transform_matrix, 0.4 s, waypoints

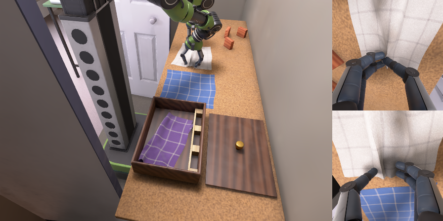R 306 160 837, -1 1 -100, 100 -3 -1, 40, tips 0 -31 146, 12 26 146, -12 26 146. L 307 349 865, 20 -1 -98, -98 3 -20, 0, tips 0 -2 142, 12 -15 144, -12 -12 146. Base. Camera 354 -759 1451, -14 66 -74, 98 20 0
right matrix: 0.029 1.000 -0.006 0.306 1.000 -0.029 0.005 0.160 0.005 -0.006 -1.000 0.837; gripper: 0.040; thumb: 0.000 -0.031 0.146; index: 0.012 0.026 0.146; middle: -0.012 0.026 0.146
left matrix: -0.032 -0.980 0.198 0.307 -0.999 0.031 -0.006 0.349 0.000 -0.198 -0.980 0.865; gripper: 0.000; thumb: 0.000 -0.002 0.142; index: 0.012 -0.015 0.144; middle: -0.012 -0.012 0.146
base: 0.000 0.000 0.000

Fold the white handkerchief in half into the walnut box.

right matrix: 0.028 1.000 0.001 0.307 1.000 -0.028 0.001 0.158 0.001 0.001 -1.000 0.834; gripper: 0.017; thumb: 0.000 -0.018 0.142; index: 0.012 0.016 0.144; middle: -0.012 0.016 0.144
left matrix: -0.032 -0.980 0.199 0.307 -0.999 0.031 -0.006 0.349 0.000 -0.199 -0.980 0.865; thumb: 0.000 -0.010 0.138; index: 0.012 -0.013 0.143; middle: -0.012 0.000 0.141
